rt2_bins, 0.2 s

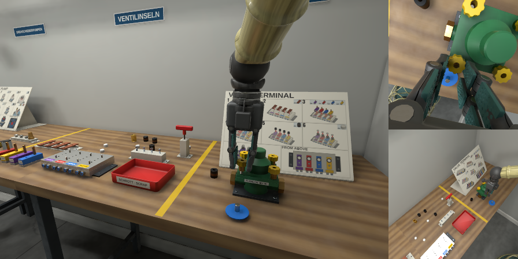R 766 -105 116, 0 1 -100, 16 -99 -1, 26. Base. Camera 313 -227 321, 84 48 -26, 50 -87 -1

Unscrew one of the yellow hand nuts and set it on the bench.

0 128 130 137 127 128 124 217 128 128 128
